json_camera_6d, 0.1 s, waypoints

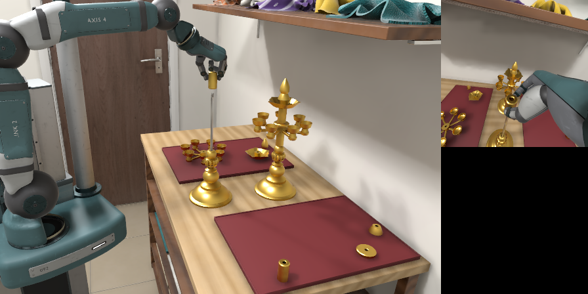R -23 -205 1047, 0 61 80, 100 2 -2, 10, tips 14 30 124, 15 64 125, 6 45 63. Base. Camera 619, 3 -92 -39
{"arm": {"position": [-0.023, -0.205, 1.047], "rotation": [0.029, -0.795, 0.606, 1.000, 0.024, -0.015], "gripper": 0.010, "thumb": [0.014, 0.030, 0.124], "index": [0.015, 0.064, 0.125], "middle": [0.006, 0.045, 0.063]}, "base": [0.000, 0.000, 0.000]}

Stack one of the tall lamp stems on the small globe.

{"arm": {"position": [-0.023, -0.203, 1.047], "rotation": [0.033, -0.795, 0.606, 0.999, 0.026, -0.019], "gripper": 0.000, "thumb": [0.016, 0.046, 0.119], "index": [0.018, 0.049, 0.120], "middle": [0.006, 0.045, 0.063]}, "base": [0.000, 0.000, 0.000]}
